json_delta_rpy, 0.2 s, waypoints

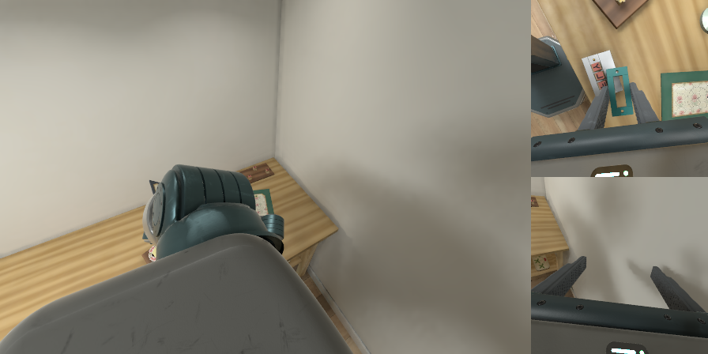R 530 -141 641, 60 57 -57, 79 -52 31, 128. L 169 387 85, -20 23 -95, 20 96 19, 41. Base. Head 66 46. Camera 87 76 849, 28 63 -72, 91 -41 0

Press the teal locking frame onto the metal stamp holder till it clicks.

{"right": {"position": {"x": -1.1, "y": -2.1, "z": 0.3}, "rotation": {"roll": 0.1, "pitch": -0.1, "yaw": 0.0}}, "left": {"position": {"x": -25.2, "y": -19.3, "z": -3.7}, "rotation": {"roll": 0.6, "pitch": 6.5, "yaw": 7.0}, "grip": 0.24}, "base": {"forward": -0.1, "left": -0.1, "turn_left": 0.0}, "head": {"pan": -0.1, "tilt": 0.0}}
